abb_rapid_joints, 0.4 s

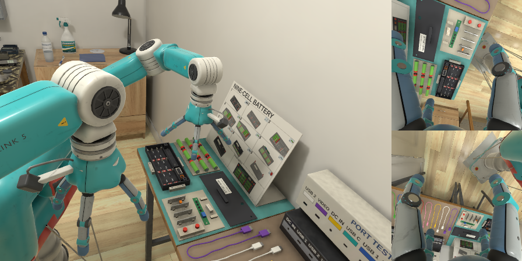R joints 151 75 -105 106 138 -100 -34, 345 -239 330, 0 0 -100, 0 100 0, 126, tips 0 -73 123, 72 0 123, 0 72 123, -72 0 123. L joints 123 44 -85 75 -60 98 -32, 492 110 254, 0 0 -100, 0 -100 0, 126, tips 0 73 123, 95 0 109, 0 -73 123, -95 0 109. Torso joints 305. Base. Camera 483 -545 699, 1 85 -53, 99 6 11
T_ROB_R: MoveAbsJ [151.0,75.1,-104.6,105.5,138.4,-99.5,-33.5], vmax, fine, tool0;
T_ROB_R: g_MoveTo 126.1;
T_ROB_R: Set_thumb [0.0,-72.6,123.2];
T_ROB_R: Set_index [72.4,0.0,123.3];
T_ROB_R: Set_middle [0.0,72.4,123.3];
T_ROB_R: Set_ring [-72.4,0.0,123.3];
T_ROB_L: MoveAbsJ [122.8,44.2,-84.8,75.4,-59.5,98.2,-32.0], vmax, fine, tool0;
T_ROB_L: g_MoveTo 126.1;
T_ROB_L: Set_thumb [0.0,72.6,123.2];
T_ROB_L: Set_index [95.3,0.0,109.2];
T_ROB_L: Set_middle [0.0,-72.8,123.1];
T_ROB_L: Set_ring [-95.4,0.0,109.2];
Set_torso [305.5];
Set_base [0.0,0.0,0.0];

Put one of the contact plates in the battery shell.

T_ROB_L: MoveAbsJ [122.1,39.7,-85.3,75.5,-59.8,95.2,-25.3], vmax, fine, tool0;
T_ROB_L: g_MoveTo 103.6;
T_ROB_L: Set_thumb [0.0,57.8,123.5];
T_ROB_L: Set_index [95.9,0.0,108.7];
T_ROB_L: Set_middle [0.0,-57.8,123.6];
T_ROB_L: Set_ring [-95.9,0.0,108.7];
Set_base [-0.1,0.0,0.0];
